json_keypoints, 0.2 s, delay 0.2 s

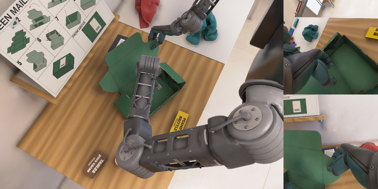R 485 -134 169, 19 56 -81, 94 -33 -1, 0, tips 15 40 123, 19 53 125, 4 50 124, -12 48 121. L 436 18 133, 41 25 -88, 24 90 36, 37, tips 15 -21 124, 24 -73 125, 6 -73 125, -10 -40 66. Base. Camera 161 483 1138, 23 -36 -91, -88 -47 -4
{"right": {"points": [462.9, -201.5, 265.4, 475.9, -130.8, 168.8, 494.7, -137.5, 168.5], "thumb": [14.9, 39.8, 123.1], "index": [19.4, 52.9, 125.3], "middle": [4.0, 50.3, 123.5], "ring": [-12.5, 48.2, 120.9]}, "left": {"points": [386.6, -11.7, 238.6, 442.3, 43.7, 143.5, 428.7, -7.7, 122.7], "thumb": [15.1, -20.6, 124.2], "index": [23.5, -72.8, 125.0], "middle": [6.0, -72.8, 125.1], "ring": [-9.8, -40.0, 66.2]}, "base": [0.0, 0.0, 0.000]}

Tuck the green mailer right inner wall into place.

{"right": {"points": [462.8, -201.3, 265.5, 475.8, -130.8, 168.8, 494.7, -137.4, 168.6], "thumb": [14.5, 66.4, 110.2], "index": [19.6, 33.9, 116.3], "middle": [4.9, 42.0, 119.0], "ring": [-12.0, 46.8, 119.6]}, "left": {"points": [390.1, -3.6, 230.4, 445.8, 55.4, 137.6, 432.8, 4.6, 115.0], "thumb": [15.3, -20.6, 124.3], "index": [23.6, -72.7, 125.0], "middle": [6.7, -73.3, 124.7], "ring": [-9.8, -40.1, 65.7]}}
